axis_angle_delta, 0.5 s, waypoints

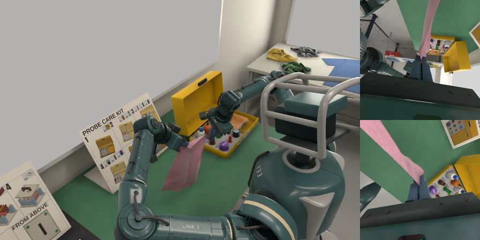R 401 -141 1030, 33 -3 -94, 87 -38 32, 2. L 405 47 1113, -16 -72 -67, 97 -23 1, 2. Base. Camera -57 705 1753, 49 -67 -56, -81 -59 0

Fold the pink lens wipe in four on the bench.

right position: -1.9 -2.2 2.6; rotation: -0.80 0.25 0.55 15.4; gripper: 0.0
left position: -1.5 -0.5 -2.0; rotation: -0.40 0.13 0.91 1.9; gripper: 0.0
base: 0.0 0.0 0.0
